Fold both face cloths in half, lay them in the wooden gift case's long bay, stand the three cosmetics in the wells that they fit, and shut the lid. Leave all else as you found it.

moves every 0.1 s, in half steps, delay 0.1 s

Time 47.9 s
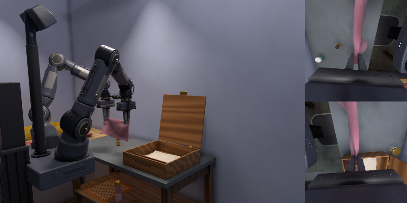C507 R463571598499600500569500573007e449478529 L426571633499600500431499428011e358477621

R589498435 L590500433e581520474
R590498433 L591500431
R589498435 L590498433
R590498433 L590500433
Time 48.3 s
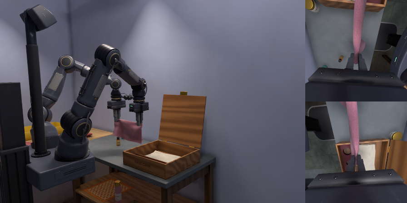C507 R482572584499600500569500573007e450478521 L446571619499600500431499428011e374481616

R589498435 L590500433
R589498435 L590500433
R590498433 L590500433
R590498433 L593500433
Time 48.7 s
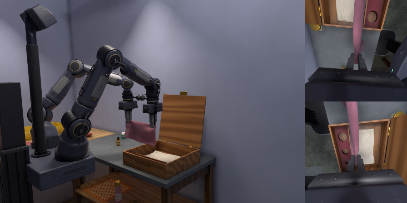C507 R501571570499600500569500572007e454480518 L465571605499600500431499428011e390489609

R589500435 L591502434
R583508438 L586510438
R568538451500502497500 L568540449501500498500
R547570466504502495500 L547572466504500495500
